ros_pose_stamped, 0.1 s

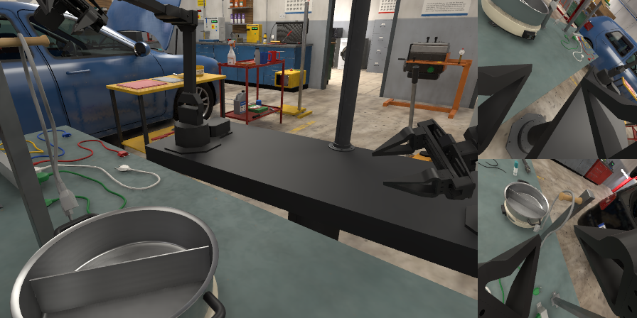R 508 -339 428, 63 60 -49, 70 -17 69, 45. L 286 216 188, 41 -86 -31, -77 -51 38, 66. Camera 818 285 419, -74 -53 -41, -58 81 -1
right_pose: {position: {x: 0.5084, y: -0.3386, z: 0.4282}, orientation: {x: 0.578, y: 0.642, z: 0.502, w: 0.040}}
right_gripper: {position: 0.0449}
left_pose: {position: {x: 0.2855, y: 0.2155, z: 0.1879}, orientation: {x: 0.758, y: -0.283, z: 0.424, w: 0.407}}
left_gripper: {position: 0.0660}

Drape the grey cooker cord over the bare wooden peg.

finished: true
